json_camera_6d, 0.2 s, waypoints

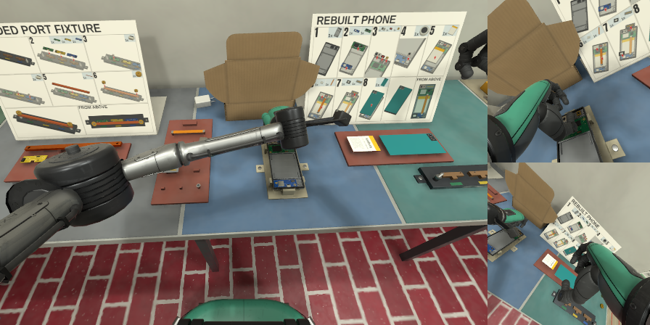R 358 -113 339, 0 61 79, -17 -78 60, 24, tips 17 20 106, 16 73 108, 6 44 74, -10 40 66, -21 39 59. L 113 -74 611, 12 43 90, 12 89 -44, 8, tips 17 -30 106, 18 -64 108, 6 -44 74, -10 -40 66, -21 -39 59. Base. Head 0 45. Camera 493, 0 -60 -80
{"right": {"position": [0.358, -0.113, 0.339], "rotation": [-0.985, 0.136, -0.107, -0.173, -0.782, 0.599], "gripper": 0.024, "thumb": [0.017, 0.020, 0.106], "index": [0.016, 0.073, 0.108], "middle": [0.006, 0.044, 0.074], "ring": [-0.010, 0.040, 0.066], "little": [-0.021, 0.039, 0.059]}, "left": {"position": [0.113, -0.074, 0.611], "rotation": [0.985, -0.161, -0.060, 0.119, 0.891, -0.439], "gripper": 0.008, "thumb": [0.017, -0.030, 0.106], "index": [0.018, -0.064, 0.108], "middle": [0.006, -0.044, 0.074], "ring": [-0.010, -0.040, 0.066], "little": [-0.021, -0.039, 0.059]}, "base": [0.000, 0.000, 0.000], "head": [0.000, 0.785]}

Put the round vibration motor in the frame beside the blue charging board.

{"right": {"position": [0.358, -0.113, 0.338], "rotation": [-0.985, 0.136, -0.107, -0.173, -0.782, 0.599], "gripper": 0.024, "thumb": [0.017, 0.020, 0.106], "index": [0.016, 0.074, 0.108], "middle": [0.006, 0.044, 0.074], "ring": [-0.010, 0.040, 0.066], "little": [-0.021, 0.039, 0.059]}, "left": {"position": [0.103, -0.081, 0.588], "rotation": [0.991, -0.080, -0.109, 0.023, 0.892, -0.451], "gripper": 0.010, "thumb": [0.017, -0.029, 0.106], "index": [0.017, -0.064, 0.108], "middle": [0.006, -0.044, 0.074], "ring": [-0.010, -0.040, 0.066], "little": [-0.021, -0.039, 0.059]}, "base": [0.000, 0.000, 0.000], "head": [0.001, 0.783]}
